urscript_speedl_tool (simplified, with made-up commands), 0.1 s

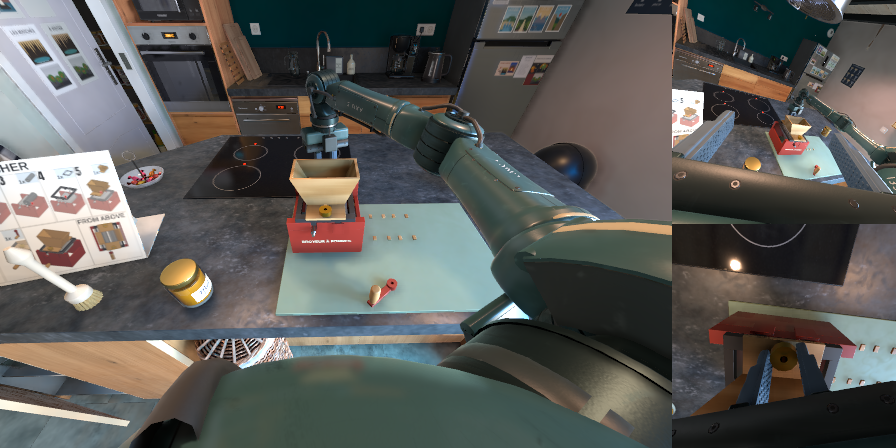R -28 335 566, 0 100 0, 93 0 36, 29. L -491 17 11, 44 7 89, 88 -22 -42, 110. Base. Head -28 44. Camera 493, 0 70 72, 100 0 0

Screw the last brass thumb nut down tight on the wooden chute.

right: speedl(in_tool([0.008, -0.001, 0.001, 0.01, 0.00, 1.99]), a=5)
right: rq_move(214)
left: speedl(in_tool([0.000, 0.000, 0.000, 0.00, 0.00, 0.00]), a=5)
left: rq_move(0)
set_base([0.000, 0.000, 0.00])
set_head([0.00, 0.00])
